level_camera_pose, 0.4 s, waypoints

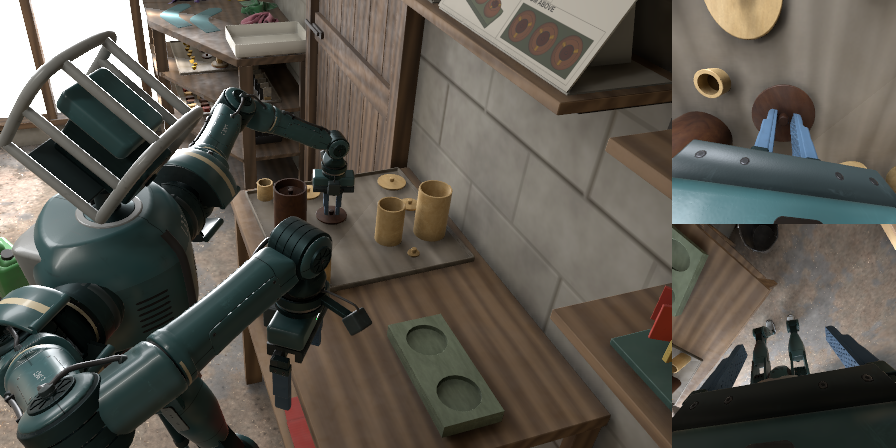R -24 667 588, 0 100 0, -30 0 -95, 110. L 28 993 1452, -1 100 2, 100 1 5, 20. Base. Camera 1024, 2 58 81, 100 -4 0
R494667397500600500470500405110 L507748613499600502600501505020 B500500500

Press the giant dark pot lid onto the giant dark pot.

L507748613499600502600501505000
